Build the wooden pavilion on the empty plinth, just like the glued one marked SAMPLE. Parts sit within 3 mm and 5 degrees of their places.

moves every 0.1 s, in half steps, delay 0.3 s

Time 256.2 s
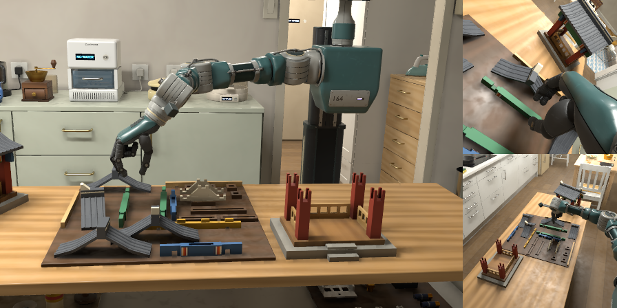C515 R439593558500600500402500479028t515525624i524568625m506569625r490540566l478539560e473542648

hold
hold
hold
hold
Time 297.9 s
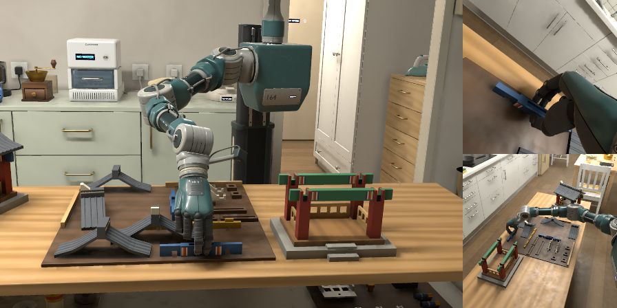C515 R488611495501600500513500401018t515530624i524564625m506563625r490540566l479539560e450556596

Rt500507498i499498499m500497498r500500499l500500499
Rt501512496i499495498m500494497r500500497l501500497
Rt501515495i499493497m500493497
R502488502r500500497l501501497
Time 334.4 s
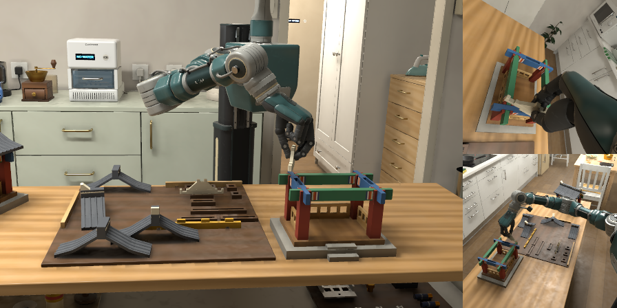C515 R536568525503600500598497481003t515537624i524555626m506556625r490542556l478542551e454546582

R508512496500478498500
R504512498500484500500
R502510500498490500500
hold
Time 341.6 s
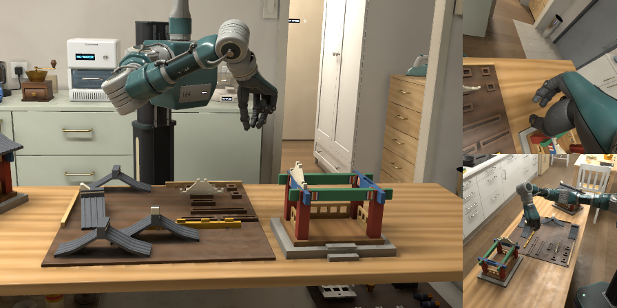C515 R513558556500600500561500579020t515529624i524565626m506564625r490540566l479539560e435543568

B466454528
B469458525
B473462523
B476467520
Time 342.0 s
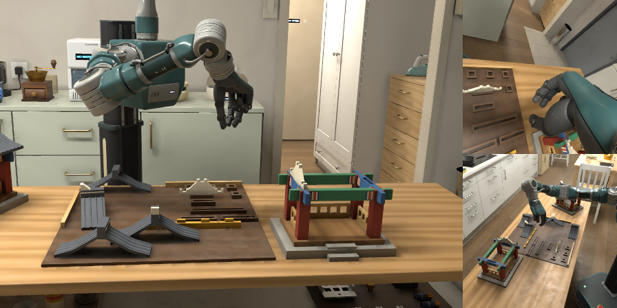C515 R496558558500600500553500585020t515529624i524565626m506564625r490540566l479539560e420543563

B480473517
B484479513
B489485509
B493491506
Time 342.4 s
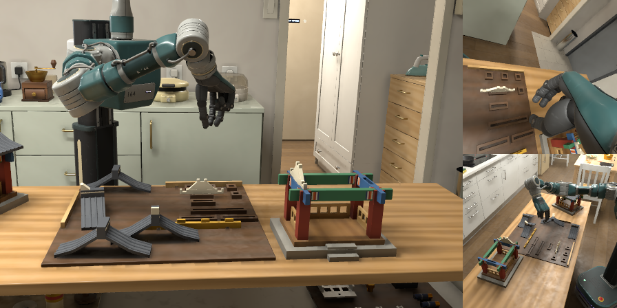C515 R486558558500600500547500588020t515529624i524565626m506564625r490540566l479539560e409543557

hold
hold
hold
hold
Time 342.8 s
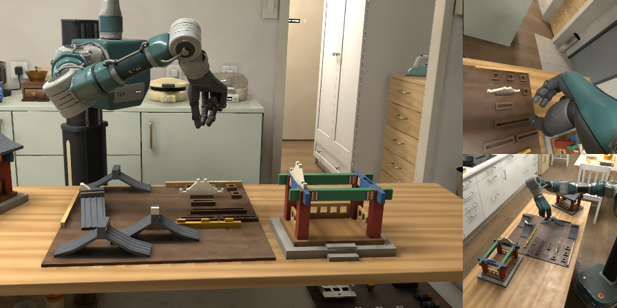C515 R482558558500600500545500589020t515529624i524565626m506564625r490540566l479539560e404543555

hold
R496514528500490500500
R498530556500478500500
R498542570500470500500
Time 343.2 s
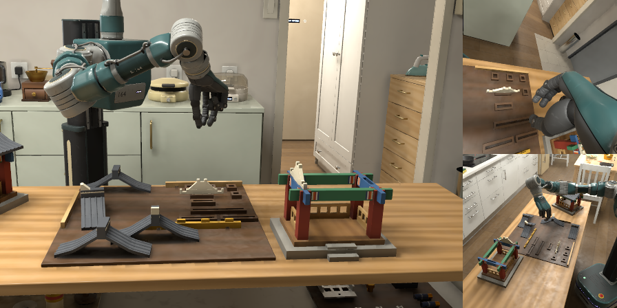C515 R483558558500600500545500589020t515529624i524565626m506564625r490540566l479539560e404543555

R498548570500466500500
R496554564500464500500
R496558556500462500500
R495566550502462500500
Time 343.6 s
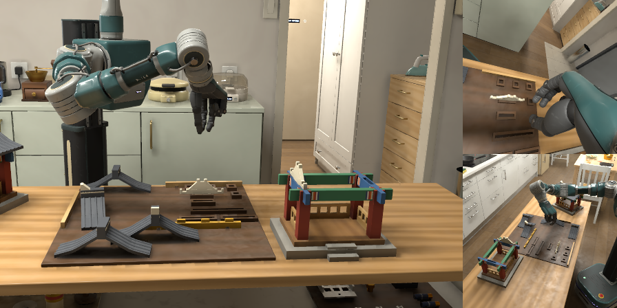C515 R482565569500600500530500595020t515529624i524565626m506564625r490540566l479539560e405547556

R497572544502464500500
R498578536500470502500e513530513
R498576526500476500500e511528511
R497566516500484500500e503526510
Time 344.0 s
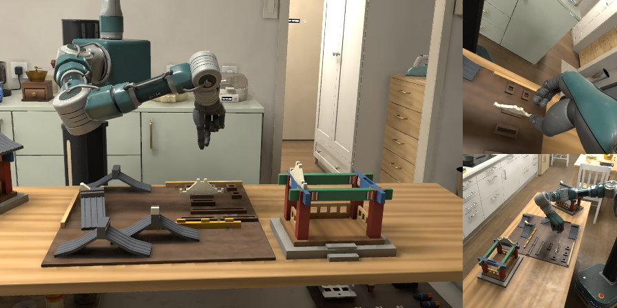C515 R482579580501600500503500600020t515529624i524565626m506564625r490540566l479539560e408554558

R499552510e500520506
R498528506500498500500
R500508502
hold
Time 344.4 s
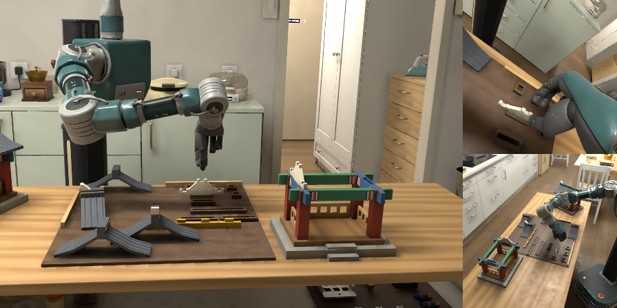C515 R481594584500600500487500599020t515529624i524565626m506564625r490540566l479539560e409561561

hold
hold
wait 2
R500498502
hold
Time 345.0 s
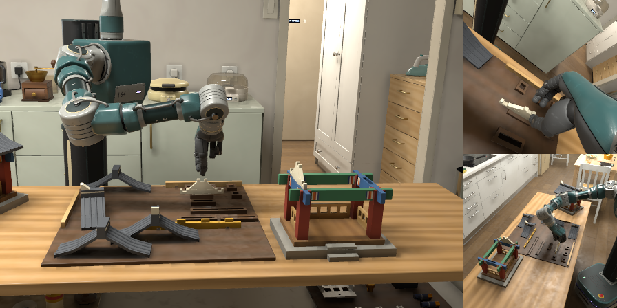C515 R482596584500600500487500599020t515529624i524565626m506564625r490540566l479539560e409562561

hold
R500500502
hold
R498508504
R496522506498502500500
R494536506
R496542504
R498538504
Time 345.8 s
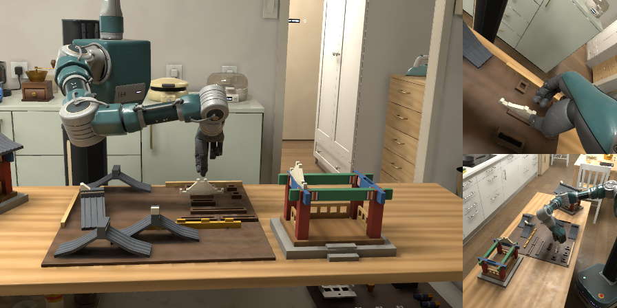C515 R482597585500600500487500599020t515529624i524565626m506564625r490540566l479539560e409562561

R498530504
R498518504
R500508502
hold
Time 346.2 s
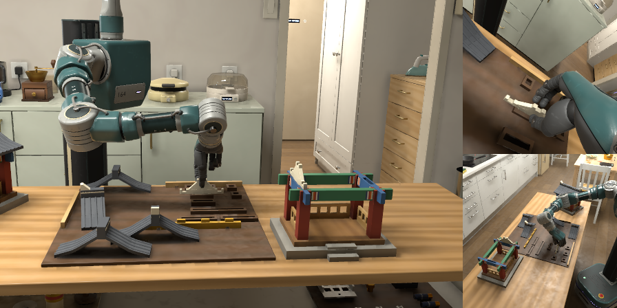C515 R481606585500600500488500599020t515529624i524565626m506564625r490540566l479539560e408565562

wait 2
Rt500505500i500494500m500496500
hold
Rt500505500i500494500m500496500
Rt500504500i500494500m500496500
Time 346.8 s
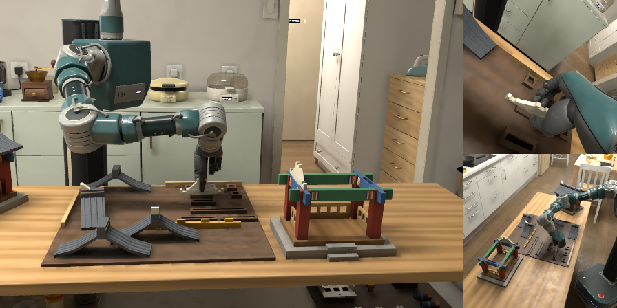C515 R481607585500600500488501599020t515529624i524565626m506564625r490540566l479539560e408567562

Rt500504500i500494500m500496500
Rt500504500i500493499m500495500
Rt500499500i500499499m500495500
Rm500495500
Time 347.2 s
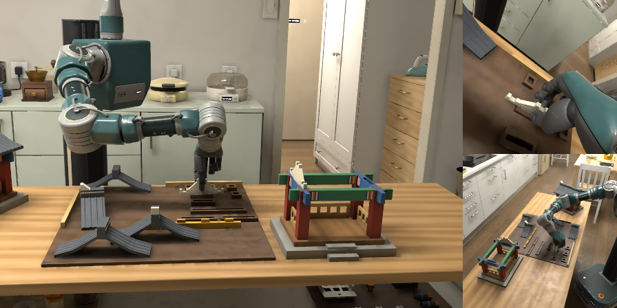C515 R481607585500600500488500599008t515535624i524557626m506559625r490540566l479539560e408567562

Rt500507498i499495499m500500499r500500499
Rt501514496i498492498m500499498r500500497l500500498
Rt501519494i498491497m500496497
Rt501517494i497490496m500494497r500500497l501500497
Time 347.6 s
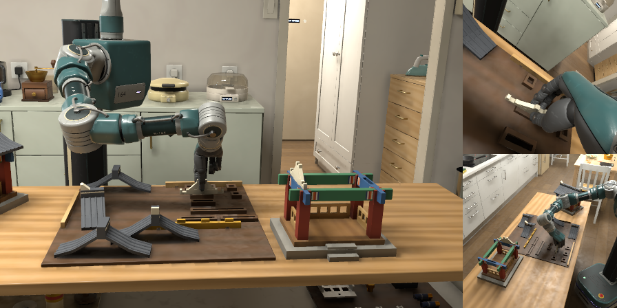C515 R481607585500600500488500599006t515534625i524555626m506554626r490540566l479539560e408566562

R500488502r500500497
R500470502t502515495r500500497l501500498
R500446500498502500500r500500497l500500498
R500428494498510500500
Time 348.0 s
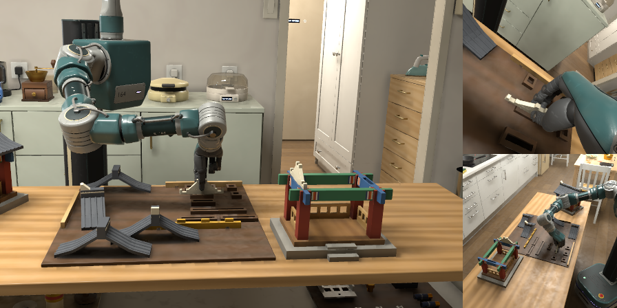C515 R481607585500600500488500599003t515537624i524555626m507556625r490540563l479539557e408567562

R499418484500520500500r500500497l500500498
R498414474500528500500
R498422466500534500500r500501498l500501498e481464483
R497432460500536500500e477464483
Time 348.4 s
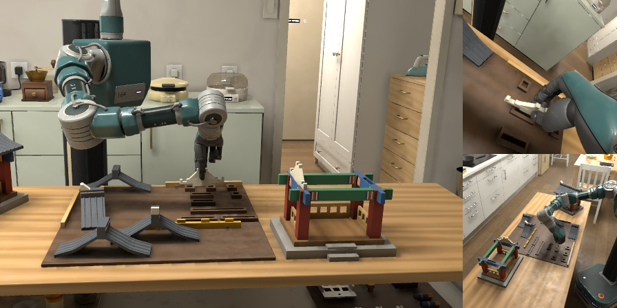C515 R481598584500600499491501600003t515537624i524554626m507556625r491540560l479539555e408563561

R497442456500538500500
R497448452500538500500r499501499l500501499
R497450448500538500500
R498452444500536500500
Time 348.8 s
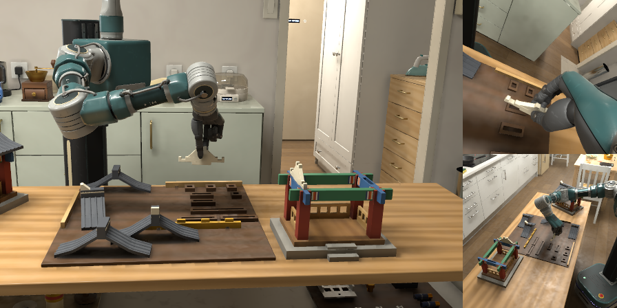C515 R481581577500600499514501599003t515537624i524554626m507556625r491541558l479540552e404556557

R496456438500536500500r500501499l500501499
R496460434498534500500
R496464436498528500500
R496470444500522500500
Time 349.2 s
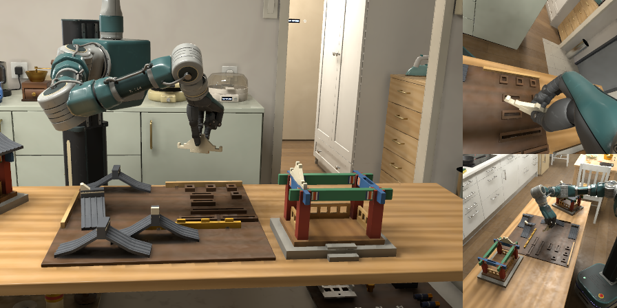C515 R480571565500600500540500591003t515537624i524554626m507556625r490541557l478541552e400551555

R498480462500516500500
R499490484
hold
hold
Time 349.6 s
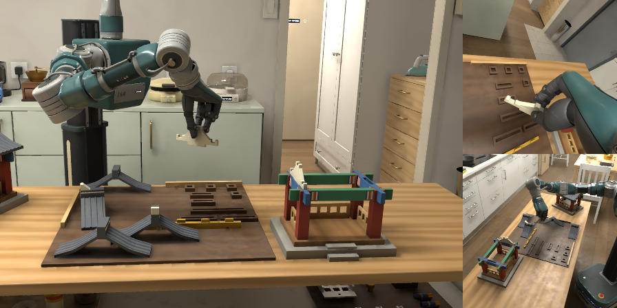C515 R480563551500600501559500581003t515537624i524554626m507556625r490542556l478542551e398546554

hold
hold
B501501500
B504504500
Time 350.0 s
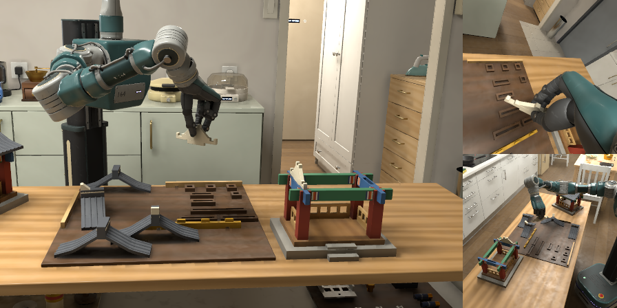C515 R480562549499600500562500579003t515537624i524554626m507556625r490542556l478542551e398545554

B511509500
R502500504 B519516500
B527522500
B533528500
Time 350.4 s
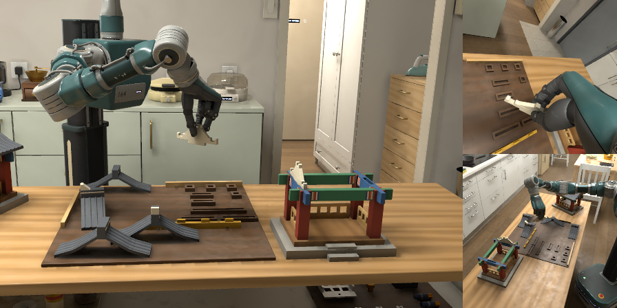C515 R481562549500600500561500579003t515537624i524554626m507556625r490542556l478542551e399545554

B539533500
Rt503515495i498489496r500501500 B544538500
B548541500
B551544500
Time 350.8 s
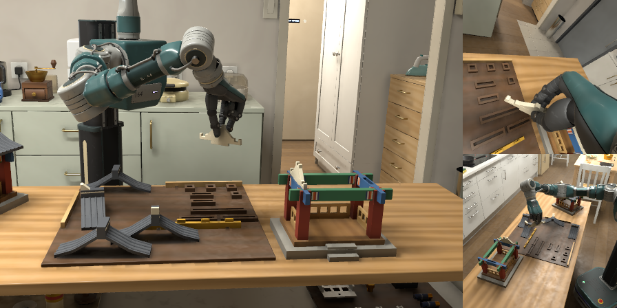C515 R497562551500600500561500579003t515537624i524554626m507556625r490542556l478542551e413545556

B553545500
B553545500
B553545500
B551544500
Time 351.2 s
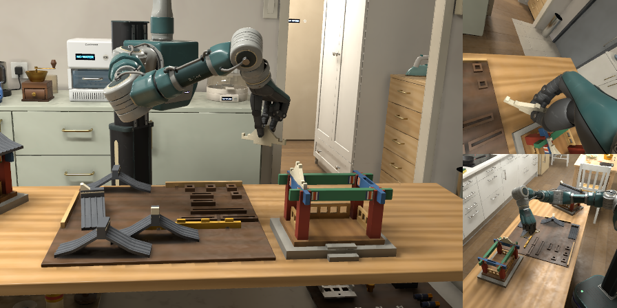C515 R523562554500600500561500579003t515537625i525554626m507556625r490543556l478542551e438545559

B549541500
B544538500
B540534500
B534529500
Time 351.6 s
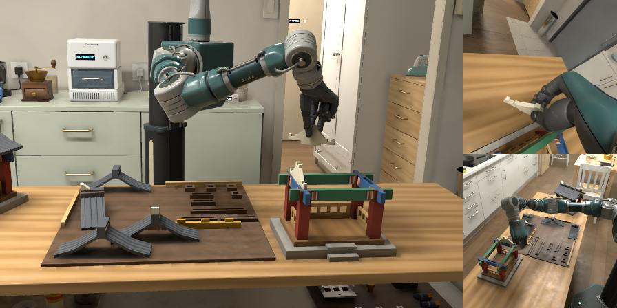C515 R553562558499600500561500579003t515537625i525554626m507556625r490543556l478542551e467545562

Rt504515495 B527523500
B520517500
B513511500
hold
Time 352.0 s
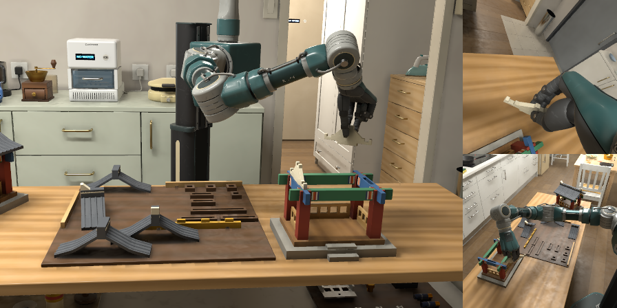C515 R574562560499600500561500579003t515537625i525554626m507556625r490543556l478542551e490545565

hold
hold
hold
hold
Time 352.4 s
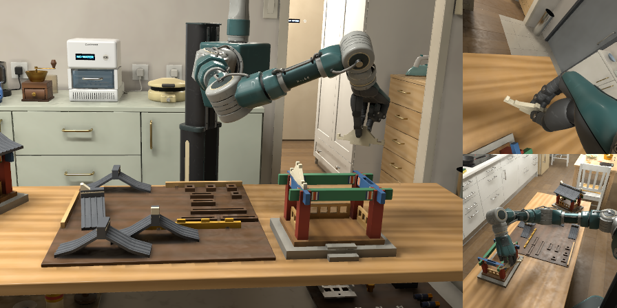C515 R580562561499600500561500579003t516537625i525554626m507556625r490543556l478542551e498545566

hold
hold
hold
hold
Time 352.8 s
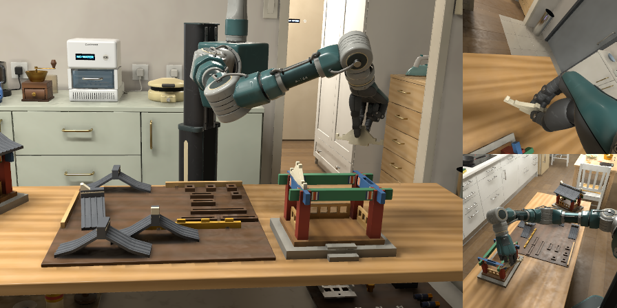C515 R579562561500600500561500579003t516537625i525554626m507556625r490543556l478542551e498545566

R499502478500512500500
R497506450500524500500
R496508434500532502500
R496508434500536502500
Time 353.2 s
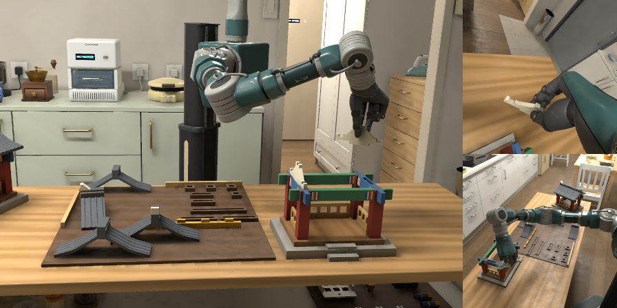C515 R579562561500600500561500579003t516537625i525554626m507556625r490543556l478542551e498545566

R498510440500538500500
R496510444498538500500
R497510450498540502500
R497510454498540500500
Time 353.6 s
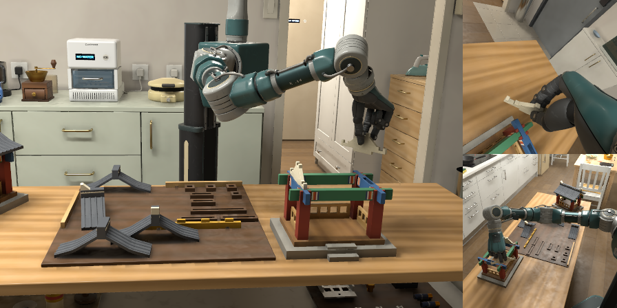C515 R579564547499600502579500561003t516537625i525554626m507556625r490543556l478542551e497545566

R497512458500538500500
R496512462500538500500
R498514468498536500500
R498516474498532500500
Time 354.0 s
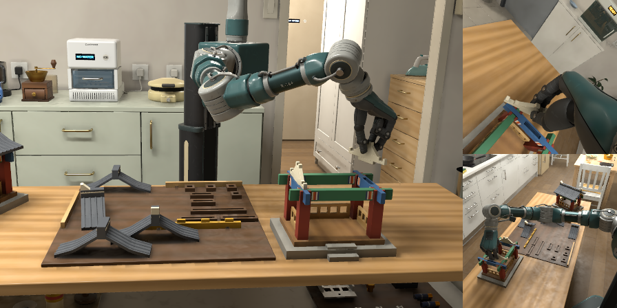C515 R579567535499600502593500536003t516537625i525554626m507556625r490543556l478542551e494545565

R499520480498524500500
R497520486498518500500e490502499
R498514494500510500500
hold
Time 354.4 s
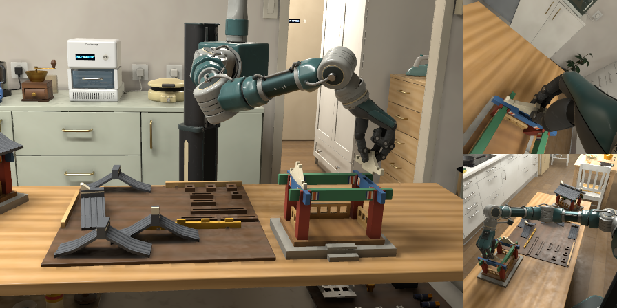C515 R578570528499600503599501512003t516537625i525554626m507556625r490543556l478542551e491546565

hold
hold
hold
hold
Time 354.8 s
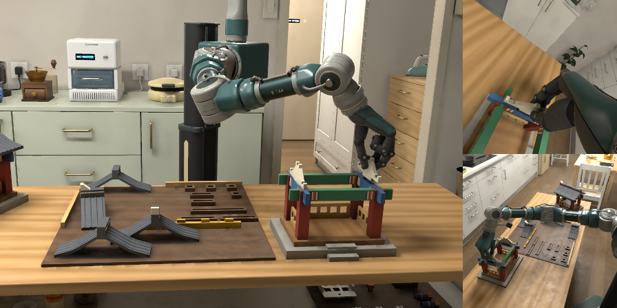C515 R578573526499600503600501506003t516537625i525554626m507556625r490543556l478542551e489546565

R498498504t504514496
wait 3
R500500504
R500502504498502502500
R500506506
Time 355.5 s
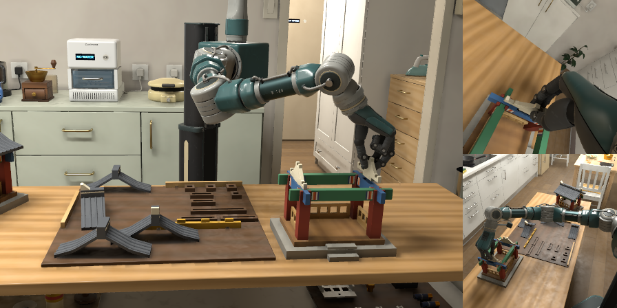C515 R578573527499600503600501506003t516536625i525554626m507556625r490543556l478542551e489546565

R500508506
R500512504
R498512502t504515495m499495498
R498510502
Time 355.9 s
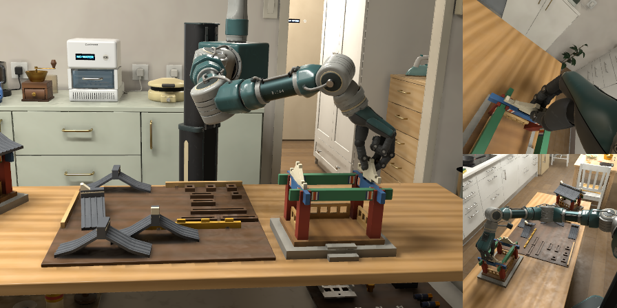C515 R578574527498600502600502505003t516536625i525554626m507556625r490543556l478542551e489547565

R498506502
hold
hold
Rt503510497i498493497m500497499
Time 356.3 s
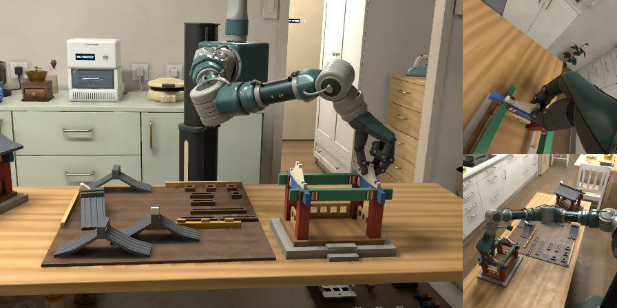C515 R578577527498600502600502505003t516537625i525554626m506556625r490543556l478542551e489548565

R500500504t501502500i500498500m500499500
Rt500499500i500501500m500501500
Rt500499500i500501500m500501500
Rt500499500i500502500m500502500
Rt500498500i500503500m500503500
Rt500494499i499509499m500507499r500499502l500499501
Rt500493499i499510499m500508500r500500504l501497503
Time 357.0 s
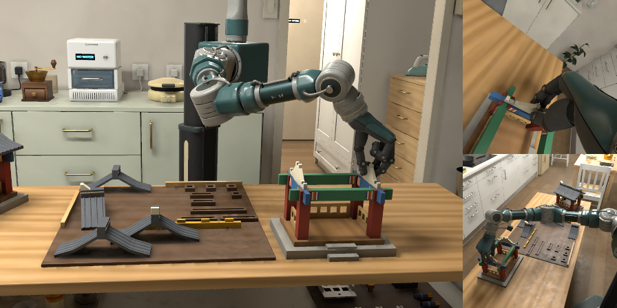C515 R579577527498600502600502505007t516534625i525555626m506557625r490543556l478542551e489548565

Rt500496499i499507499m500505500r500499504l500499504
Rr500497504l500499503
R498492502r500498504l500501504
R498472502r500498503l501499504
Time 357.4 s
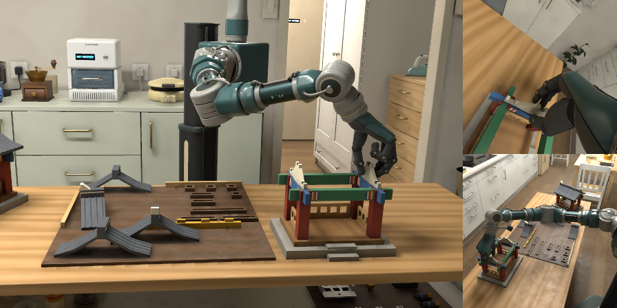C515 R579577527498600502600502505021t515529624i524564625m506565625r490542559l478540553e489548565

R500452506500498500500r500500502l501499504
R503440518500490500500r500500502
R504440532500480498500
R505452548498470498500r500500502
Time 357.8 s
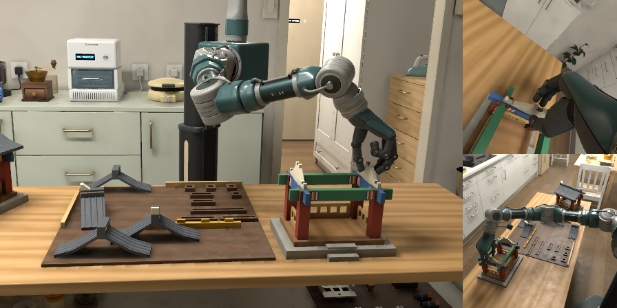C515 R578573527498600502600502505022t516528624i524566625m506565625r490540564l479539558e489547565

R506464560498464498500
R508474570498464498500
R509480574500468498500
R506484570500474498500e500500500
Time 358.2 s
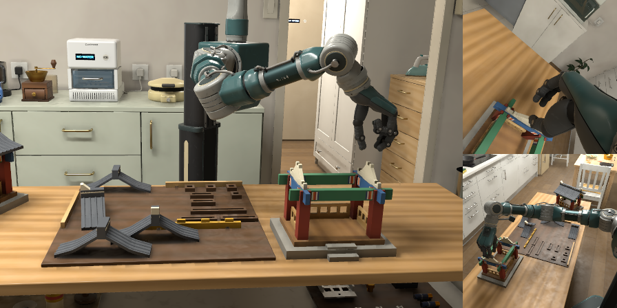C515 R579563534499600501598501522022t516528624i524566625m506565625r490540566l479539560e491543565

R506488558500482500500e500498500
R502492534500490500500
hold
hold
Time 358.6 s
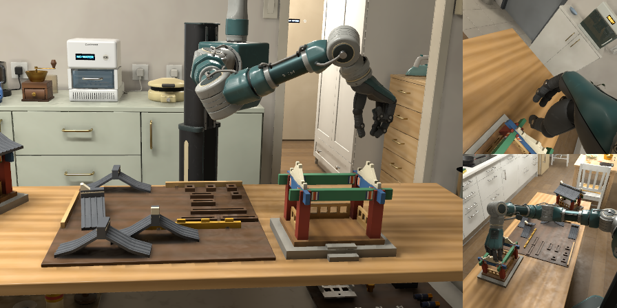C515 R581559548500600500591500542022t516528624i524566625m506565625r490540566l479539560e492544565

hold
hold
B499499500
B495496500
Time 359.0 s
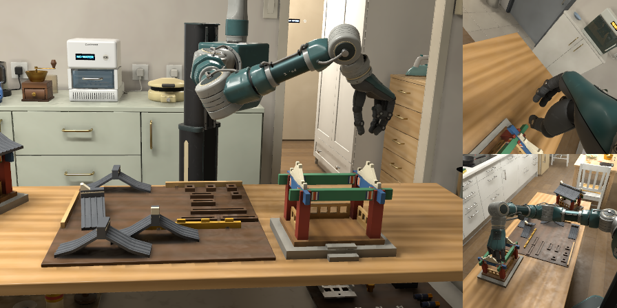C515 R581558550500600500589500545022t516528624i524566625m506565625r490540566l479539560e492543565

B489491500
B481485500
B474479500
B467473500
B461468500
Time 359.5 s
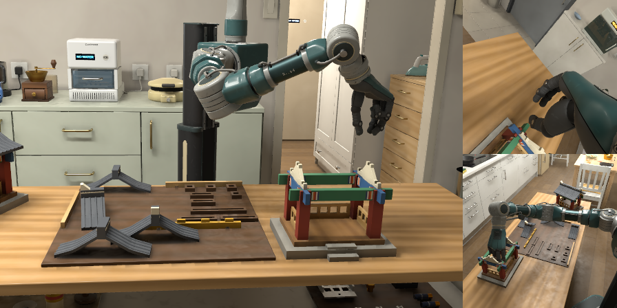C515 R579559550500600500589500545022t516528624i524566625m506565625r490540566l479539560e490543564

B456465500
B453462500
B450459500
B447457500
